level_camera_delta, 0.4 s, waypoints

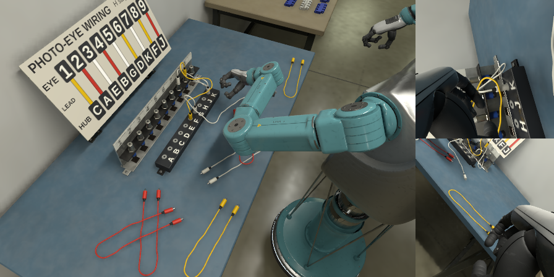R 657 716 980, 0 100 0, -97 0 25, 14, tips 17 26 106, 17 67 108, 6 44 74. L 52 801 825, -72 66 -22, 31 3 -95, 14, tips 18 -26 107, 18 -67 108, 7 -43 74. Base. Camera 909, 0 80 60, 100 0 0

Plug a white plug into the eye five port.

R500500500500500500499t500500500i500499500m500500499 L531496523519495446501t500500500i500500500m500500500 B500500500
